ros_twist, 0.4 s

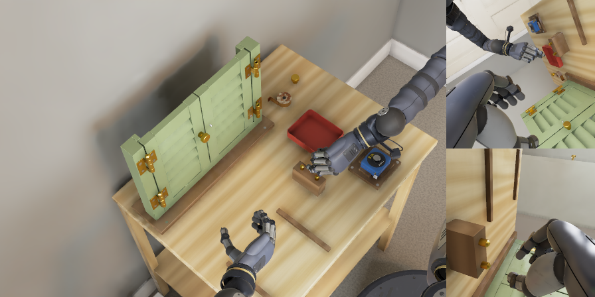R 478 -99 122, 82 6 -57, -7 100 0, 11, tips 15 28 124, 15 64 125, 6 43 75, -10 40 67, -22 39 60. L 505 228 309, 77 -58 -29, 64 74 22, 55, tips 15 -11 124, 21 -82 125, 4 -82 125, -13 -83 121, -28 -84 109. Base. Camera 202 681 1481, 31 -44 -84, -87 -49 -7

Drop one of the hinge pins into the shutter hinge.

right_twist: {linear: {x: -0.046, y: 0.013, z: -0.074}, angular: {x: 0.00, y: 0.00, z: 0.08}}
right_gripper: {position: 0.010}
right_thumb: {thumb_x: 0.000, thumb_y: 0.000, thumb_z: 0.000}
right_index: {index_x: 0.000, index_y: 0.000, index_z: 0.000}
right_middle: {middle_x: 0.000, middle_y: 0.000, middle_z: 0.000}
right_ring: {ring_x: 0.000, ring_y: 0.000, ring_z: 0.000}
right_little: {little_x: 0.000, little_y: 0.000, little_z: 0.000}
left_twist: {linear: {x: 0.000, y: 0.000, z: 0.000}, angular: {x: 0.00, y: 0.00, z: 0.00}}
left_gripper: {position: 0.055}
left_thumb: {thumb_x: 0.000, thumb_y: 0.000, thumb_z: 0.000}
left_index: {index_x: 0.000, index_y: 0.000, index_z: 0.000}
left_middle: {middle_x: 0.000, middle_y: 0.000, middle_z: 0.000}
left_ring: {ring_x: 0.000, ring_y: 0.000, ring_z: 0.000}
left_little: {little_x: 0.000, little_y: 0.000, little_z: 0.000}
cmd_vel: {linear: {x: 0.000, y: 0.000}, angular: {z: 0.000}}
